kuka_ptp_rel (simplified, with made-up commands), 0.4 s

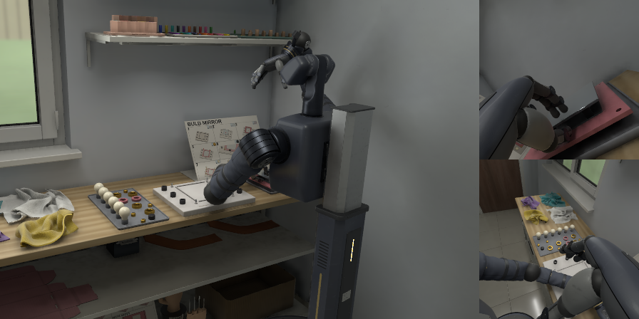R joints 104 28 -33 113 -68 97 -109, 289 -28 1269, -32 38 -87, 76 65 0, 96, tips 15 -12 123, 21 106 124, 4 106 125, -13 107 122, -28 104 102. L joints 44 -2 -56 60 120 -49 -87, 491 -234 811, -7 -75 -66, 7 65 -75, 20, tips 15 -29 124, 24 -64 125, 6 -64 126, -10 -40 66, -22 -39 60. Torso joints 608. Base. Camera -973 1262 1503, 71 -65 -28, -66 -75 5

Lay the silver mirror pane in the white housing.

R: PTP_REL {A1 -0.16, A2 0.07, A3 0.00, A4 0.22, A5 -0.04, A6 -0.08, A7 0.03}
L: PTP_REL {A1 1.33, A2 -1.00, A3 -2.65, A4 -1.76, A5 3.01, A6 1.61, A7 -1.63}
L: GRIP(10.5)
L: SET_thumb({thumb_x -0.3, thumb_y -5.0, thumb_z -0.2})
L: SET_index({index_x 0.2, index_y 5.0, index_z -0.2})
L: SET_middle({middle_x 0.0, middle_y 5.2, middle_z -0.1})
SET_torso({t1 1.2})
